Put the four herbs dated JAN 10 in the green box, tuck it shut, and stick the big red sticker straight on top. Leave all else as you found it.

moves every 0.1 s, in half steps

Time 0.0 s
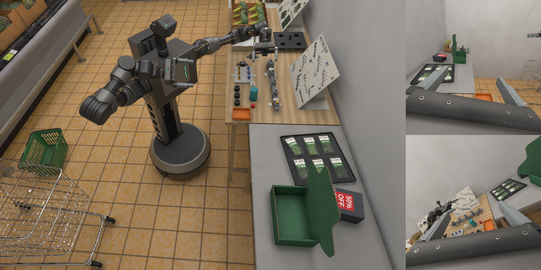C552 R481674475598518505497539408110e380674422 L576702534484512402402512517110e560728650

hold
R500496500 L500496500
R500484500e500484500 L500484500e500484500
R500468500e500466500 L500468500e500466500
R498452501e500452500 L500452500e500452500
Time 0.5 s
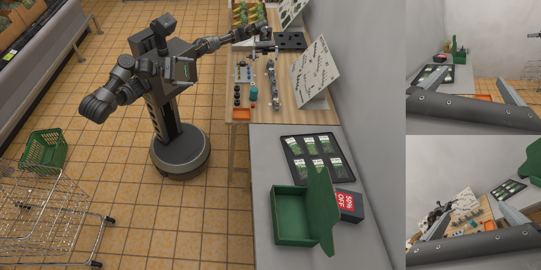C552 R481670475598518505497539408110e380671422 L576699534484512402402512517110e560725650

R498444501e501450502 L498442501e503450495
R498444501e501450502 L500444500e505454495
R500448500e501450502 L500446500e503454495
R500450500e500452500 L500452500e500452500
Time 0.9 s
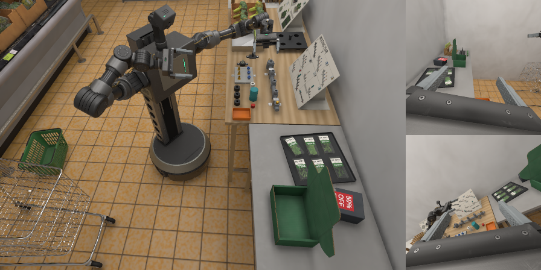C552 R481660475598518505497539408110e380661422 L576688534484512402402512517110e561716649

R500452500e500452500 L500452500e500452500
R500452500e500454500 L500454500e500452500
R500456500e500454500 L500454500e500454500
R500460500e500456500 L500458500e499454502
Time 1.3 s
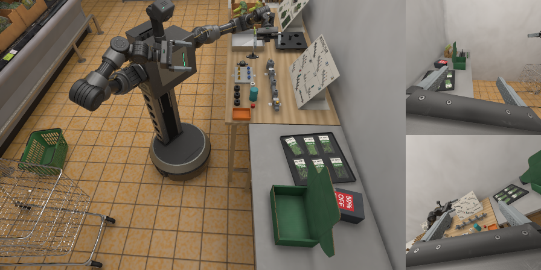C552 R481650475598518505497539408110e380651422 L576679534484512402402512517110e561706649

R500468500e499460498 L500468500e496456507
R500482500e499474498 L498482501e496470507
Re499490498 L498494501
hold
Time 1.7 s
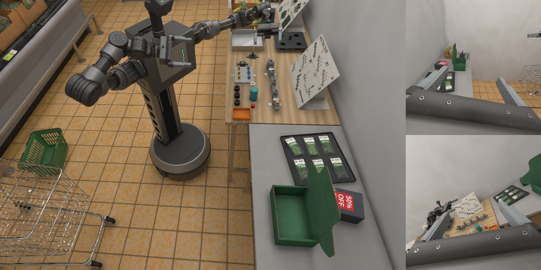C552 R481646475598518505497538408110e380646422 L576675534484512402402512517110e560700651

hold
hold
hold
B500500499
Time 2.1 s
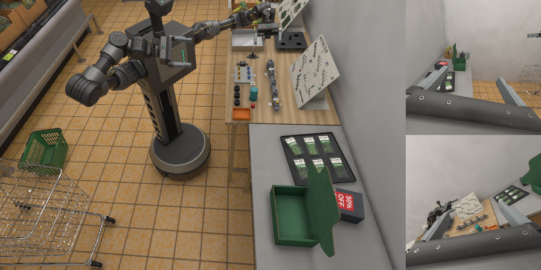C552 R481646475598518505497539408110e380646422 L576675534484512402402512517110e560700651

B501500495
B503500488
B505500480
R499500496 L501500496 B506500473
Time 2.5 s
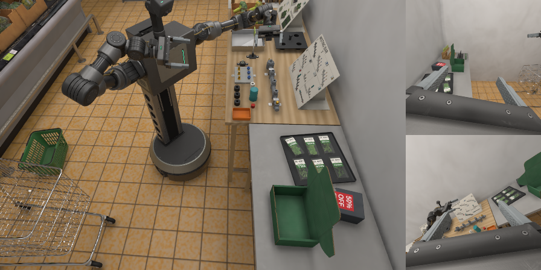C552 R478646472598518501494538408110e377646423 L576675527480512403403512521110e564700646

B507500466
B509500459
L498500499 B511500453
B512499446
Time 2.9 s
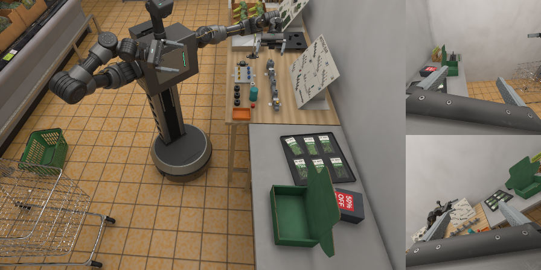C552 R469646464598518489482538409110e364646426 L573675506468512406406512533110e575700626

R499500496 B513499441
L499500496 B514499437
L498498499 B515499432
R498500501 B516499426
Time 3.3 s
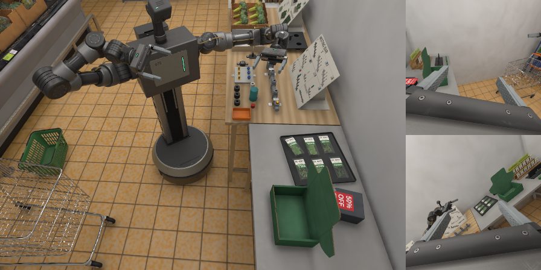C552 R453646452594518470466539414110e343646435 L563675473451512414414512550110e588701593

B517499423
B519499420
L498498499 B519498416
B519498413
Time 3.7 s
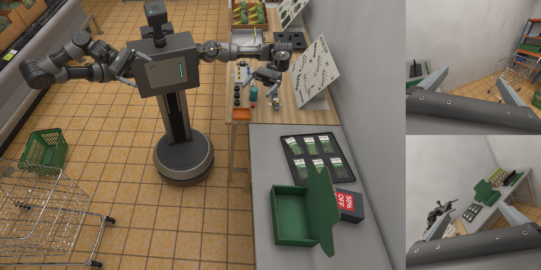C552 R431646442584518449446538425110e321646451 L543675437432512428429512569110e595701549

B520498412
R496500501 B520498414
B520498412
B519498412
